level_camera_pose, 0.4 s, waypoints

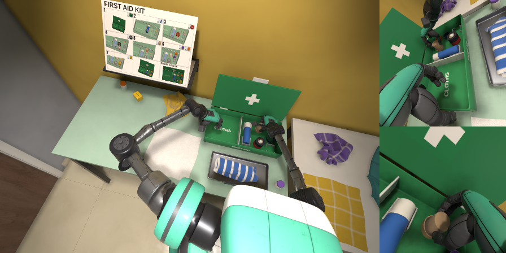R 484 972 551, 3 99 12, 31 -12 94, 33, tips 15 22 124, 23 70 125, 6 69 125, -10 43 56, -22 42 51. L 156 874 485, 0 100 1, -98 1 -20, 61, tips 15 -9 125, 24 -85 125, 7 -84 126, -10 -40 66, -22 -39 59. Base. Camera 1019, 5 87 48, 100 -5 0
R621743388503599512531488594033t500500500i500500500m500500500r500500500l500500500 L539719371500600501402501480061t500500500i500500500m500500500r500500500l500500500 B500500500

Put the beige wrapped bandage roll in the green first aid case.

R621743388503599512531488594029t500499500i500501500m500501500r499500500l501499500 Lt500501500
